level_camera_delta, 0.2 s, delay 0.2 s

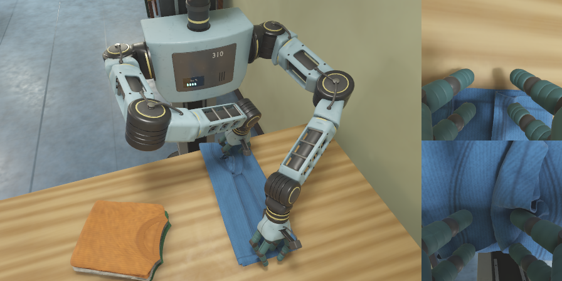R 91 724 509, -9 99 12, -95 -5 -30, 33, tips 18 -25 131, 19 25 131, -19 25 131, -19 -25 131. L 175 727 143, -4 86 -51, -93 -22 -29, 31, tips 19 24 131, 19 -24 131, -19 -24 131, -19 24 131. Base. Camera 1567, 1 80 60, 100 -1 0

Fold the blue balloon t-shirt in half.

R530499505503501489501t500501500i500500500m500500500r500501500 L518485506505500491504t500503500i500497500m500498500r500502500 B500500500
